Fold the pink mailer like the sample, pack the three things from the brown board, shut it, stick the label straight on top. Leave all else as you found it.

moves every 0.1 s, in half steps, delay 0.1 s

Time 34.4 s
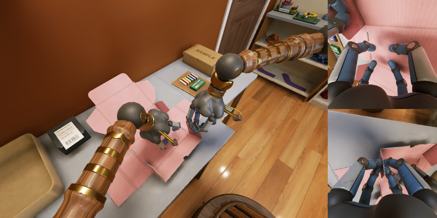C550 R533637340478595479403478498005t500487678i512501678m501512678r488497678e650564383 L500647342534587536510535407058t500538678i539500679m500460679r461501679e458570215

R457494539477502478500e419480515 L504516496
R456504538478502476500
R457512536478500476500
R460520537477500478500i484495491m498484490r514509491
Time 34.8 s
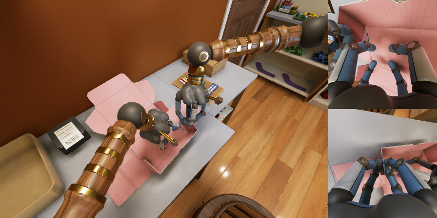C550 R525637347497592462400497501005t500488677i512501678m501512678r489497678e633560386 L500647342534587536510535407058t500538678i539500679m500460679r460500679e458570215

R463528534477500478500
R471528524482502481500 Lt500516504
R484518512
R499504501503500503500i484494490m498483490r514510491 Lr493500503
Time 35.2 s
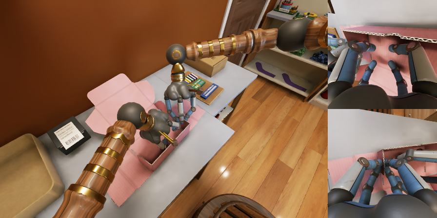C550 R519641352511584447401514500004t500488677i512501678m501512678r489497678e614561384 L500647342534587536510535407058t500538678i539500679m500460679r460500678e458570215

R510492493511500512500e531494510
R519486485515500516500e553492514
R522482483516502520500i484493490m497483489r514511491e559496511
R525484477516500520500
